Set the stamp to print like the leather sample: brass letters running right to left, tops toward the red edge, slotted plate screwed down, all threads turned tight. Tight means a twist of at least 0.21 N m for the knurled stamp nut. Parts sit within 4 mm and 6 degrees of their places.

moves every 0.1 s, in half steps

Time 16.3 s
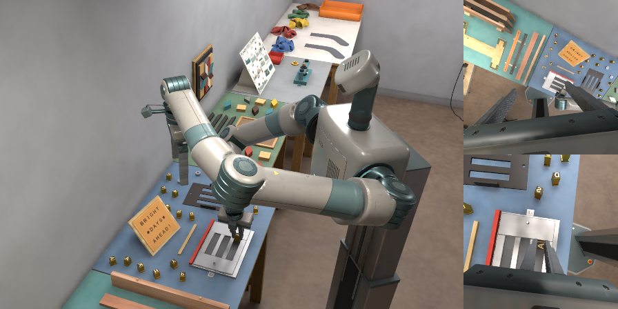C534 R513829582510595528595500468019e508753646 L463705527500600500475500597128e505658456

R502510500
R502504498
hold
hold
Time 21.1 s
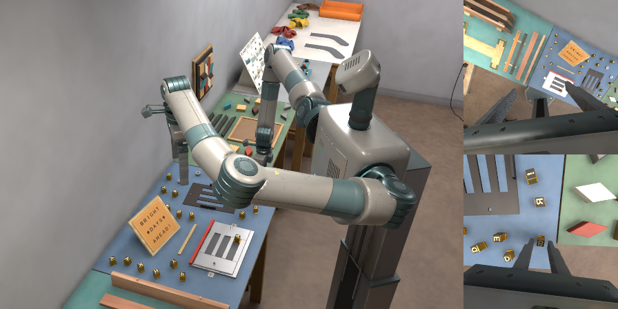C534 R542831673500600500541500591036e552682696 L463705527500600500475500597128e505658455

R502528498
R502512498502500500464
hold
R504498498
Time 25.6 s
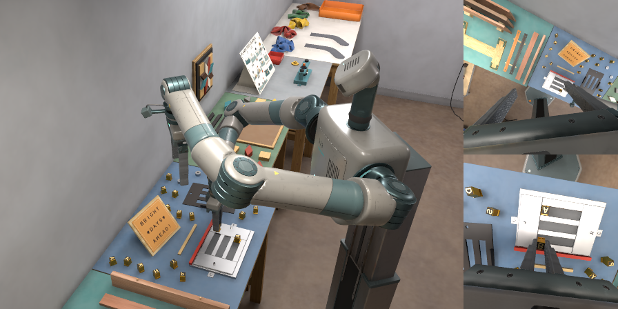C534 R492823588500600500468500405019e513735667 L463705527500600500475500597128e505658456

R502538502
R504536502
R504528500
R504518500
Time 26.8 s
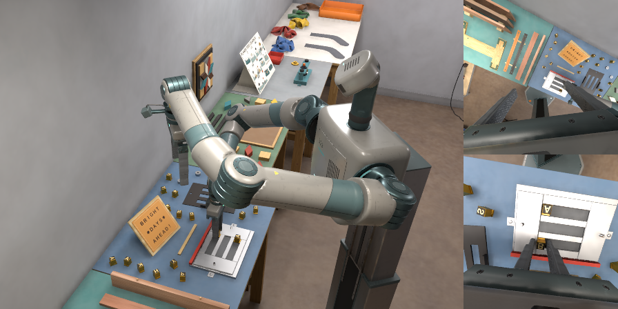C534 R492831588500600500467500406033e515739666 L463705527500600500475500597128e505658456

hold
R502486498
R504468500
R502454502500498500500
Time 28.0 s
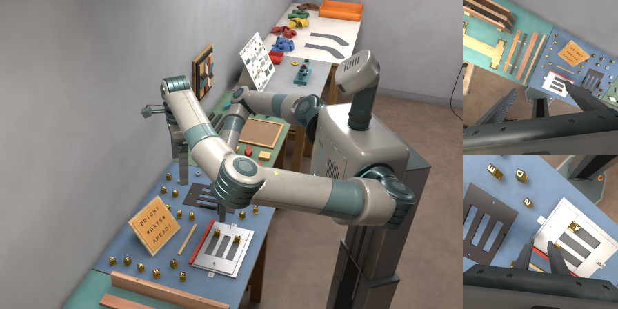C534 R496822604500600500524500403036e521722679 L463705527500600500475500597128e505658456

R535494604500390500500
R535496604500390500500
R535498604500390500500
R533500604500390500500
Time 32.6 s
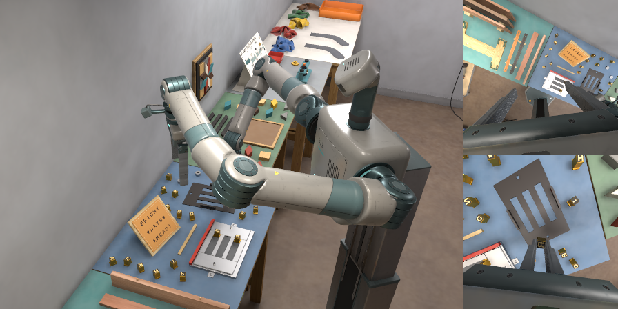C534 R506819641500600501576499564019e541698693 L463705527500600500475500597128e505658455

R454500337498582500500e400610441
R454502335500582500500e392610429
R454502337500582502500
R458506341500580502500
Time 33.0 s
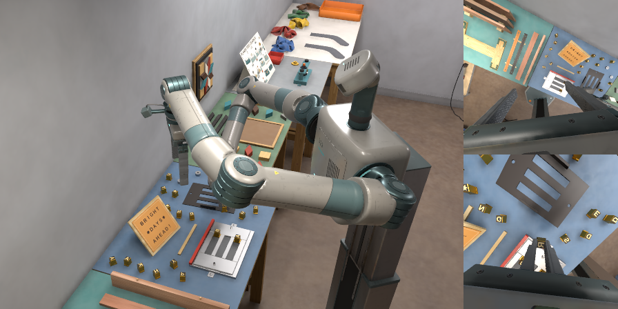C534 R497819610501600500599499515019e524717682 L463705527500600500475500597128e505658456

R460506349500574502500
R466506372500564502500
R474506398500550500500
R484504433498534500500
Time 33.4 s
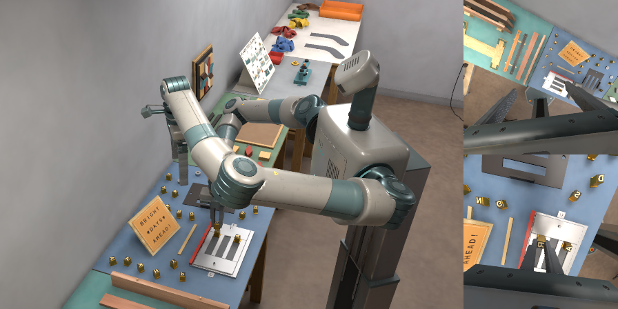C534 R491821587500600500597500476019e511733666 L463705527500600500475500597128e505658456

R492500461498520500500
hold
R502498494
hold
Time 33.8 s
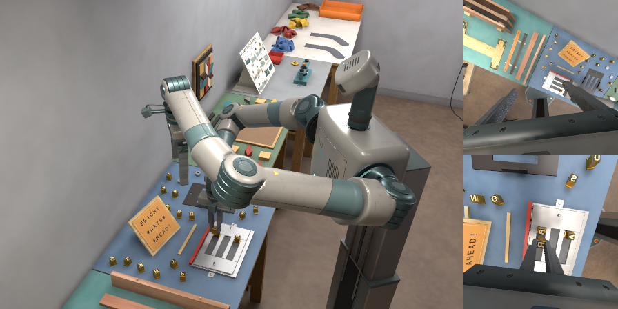C534 R490821582500600500595499468019e509736663 L463705527500600500475500597128e505658456

hold
hold
R502508498
R502520500
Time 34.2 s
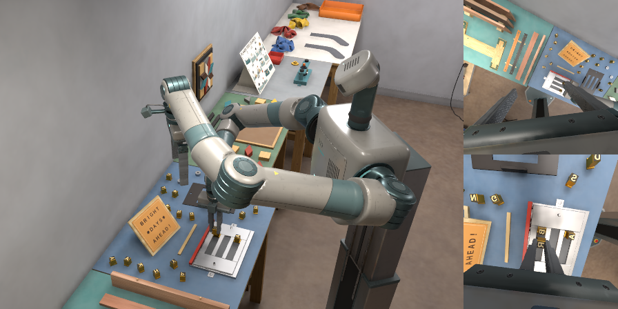C534 R489822582500600499595499468019e509736663 L463705527500600500475500597128e505658456

R504534502
R504538504
R504534502
R502526502
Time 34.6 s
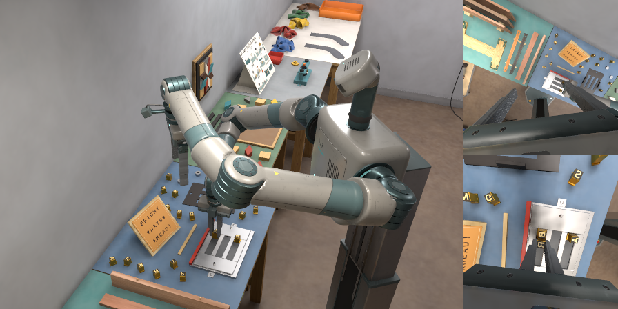C534 R490828583501600500595499468019e510739662 L463705527500600500475500597128e505658456

R504518500
R502510498
R502506498
hold
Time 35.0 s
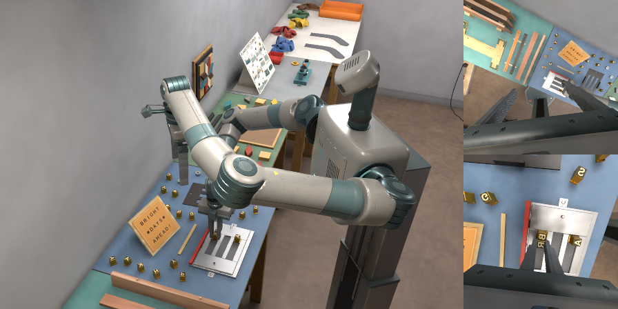C534 R490831583500600500595500468019e511740662 L463705527500600500475500597128e505658456

hold
R502498498502500500513
hold
R502498498
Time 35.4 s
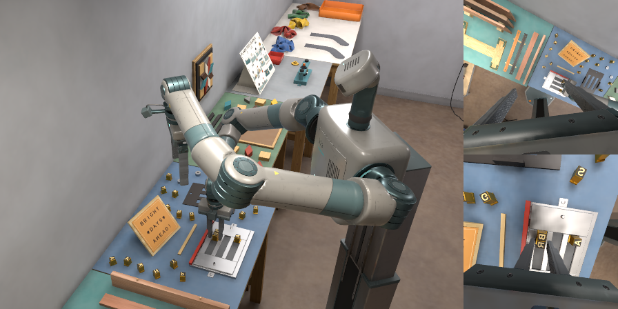C534 R490831583500600500595500468032e511740661 L463705527500600500475500597128e505658456

hold
R502496498
R502480498
R502462500e492478507
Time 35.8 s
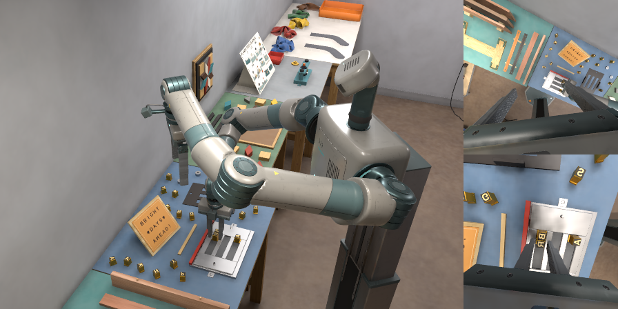C534 R490830583500600500595500468032e510740661 L463705527500600500475500597128e505658456

R498454502
R494456508500494500500
R476468525500484500500
R455478543500472500504
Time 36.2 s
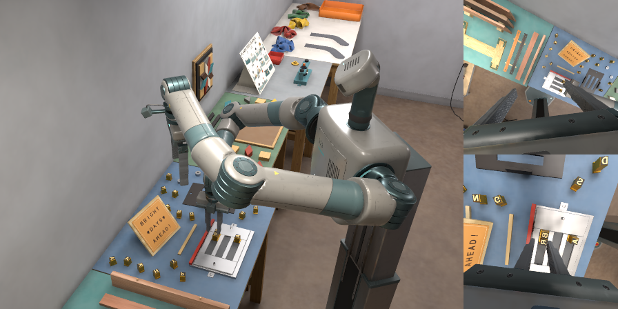C534 R487823585500600500596500473032e509735663 L463705527500600500475500597128e505658456

R431486570500458500500
R412490593500446500500
R399492610500436500500
R392494619500430500500
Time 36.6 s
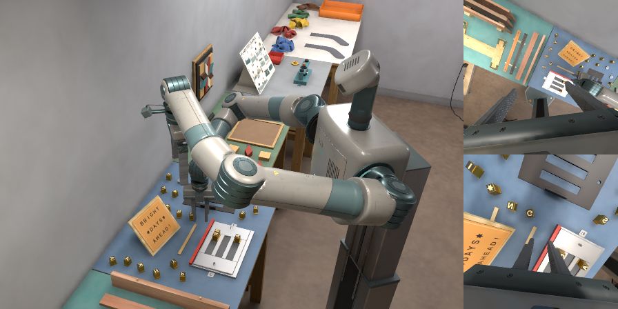C534 R472822601501600500600499504036e511727669 L463705527500600500475500597128e505658456

R388498623500428502500
R386502623500426502500
R382506619500426502500
R379508612500426502500
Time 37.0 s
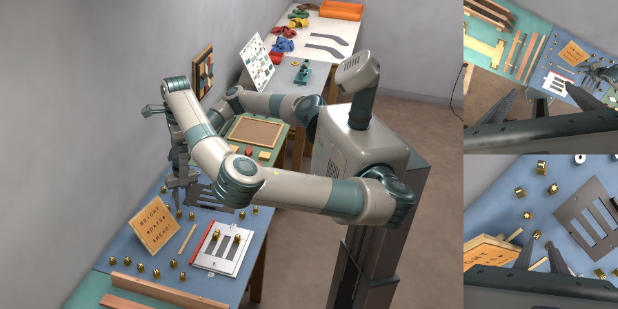C534 R454823619501600500591499541036e511721672 L463705527500600500475500597128e505658455

R375512602500430502500
R376514590502432502500
R391514569502442502500
R413510549502454502500
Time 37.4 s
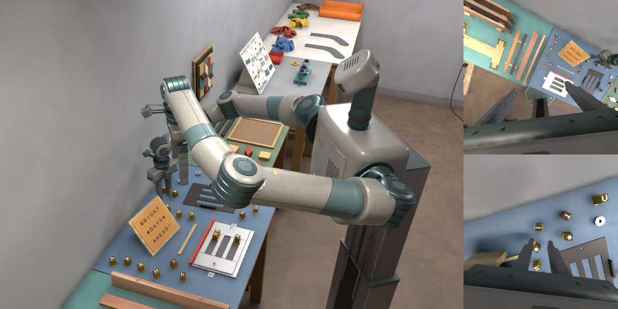C534 R431826636501600499566500575036e505723666 L463705527500600500475500597128e505658455

R444506526502470502500
R469502512
R490500503502492502500
hold
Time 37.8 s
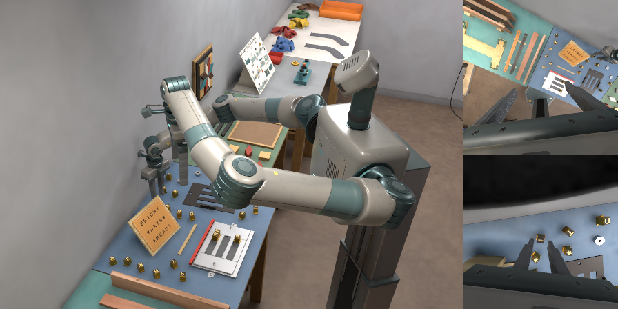C534 R425826639501600500558500582036e500724661 L463705527500600500475500597128e505658455

hold
R502498498
hold
hold
R502512498
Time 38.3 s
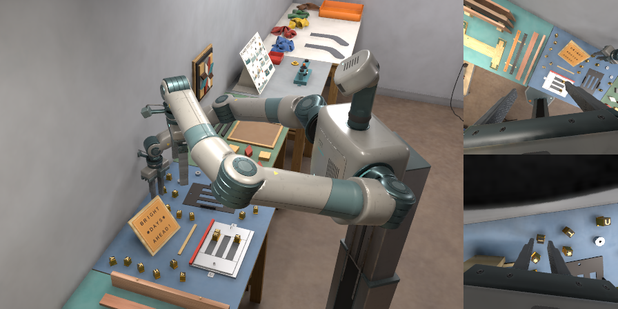C534 R424827639500600500557500582036e500725660 L463705527500600500475500597128e505658455

R502526498500502500500
R502538498
R502536498
R502524498
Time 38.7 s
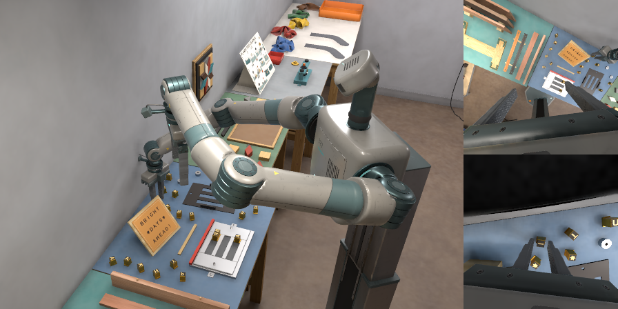C534 R424833639501600500558500581036e499728658 L463705527500600500475500597128e505658455

R502510498500500500464
hold
hold
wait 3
R502494498
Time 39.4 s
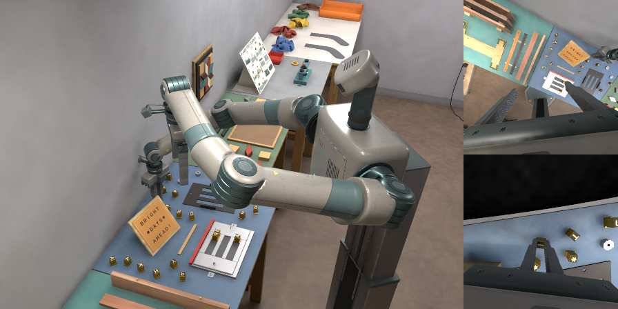C534 R424834639501600500558500581019e499729657 L463705527500600500475500597128e505658455

R502476498
R502454498
R506436494502502502500
R513432489500506502500
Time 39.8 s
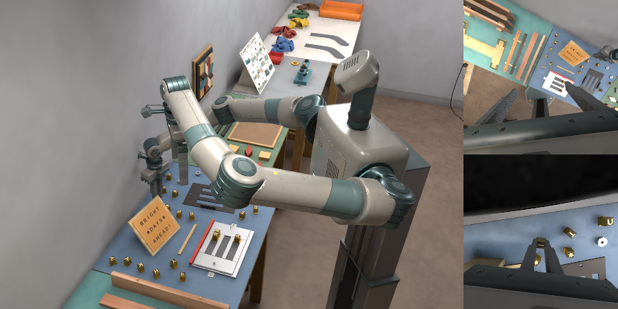C534 R424827639500600500559500581019e500726659 L463705527500600500475500597128e505658455

R532440472500516500500
R551452455500526500500e514472529
R581466431500542498500
R604478410500554500500
